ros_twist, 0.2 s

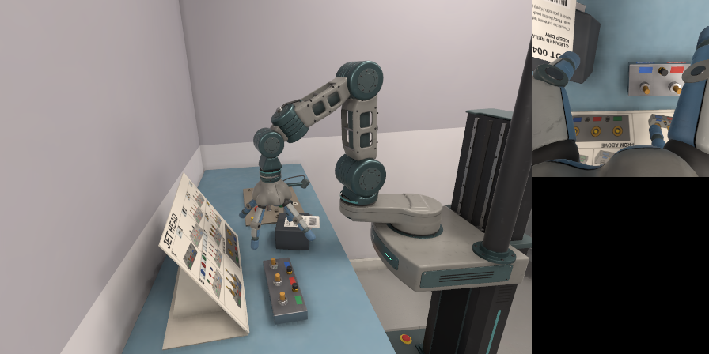R 487 15 120, 0 0 -100, 65 76 0, 156, tips 0 -87 158, 124 0 138, 0 88 158, -122 0 140. Base. Camera 521 764 568, -3 -94 -35, -100 5 -6

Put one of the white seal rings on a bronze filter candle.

twist: {linear: {x: -0.023, y: -0.156, z: -0.010}, angular: {x: 0.00, y: 0.00, z: -0.13}}
gripper: {position: 0.139}
thumb: {thumb_x: 0.000, thumb_y: 0.023, thumb_z: -0.001}
index: {index_x: 0.000, index_y: 0.000, index_z: 0.000}
middle: {middle_x: 0.000, middle_y: -0.018, middle_z: -0.001}
ring: {ring_x: 0.000, ring_y: 0.000, ring_z: 0.000}
cmd_vel: {linear: {x: 0.000, y: 0.000}, angular: {z: 0.00}}
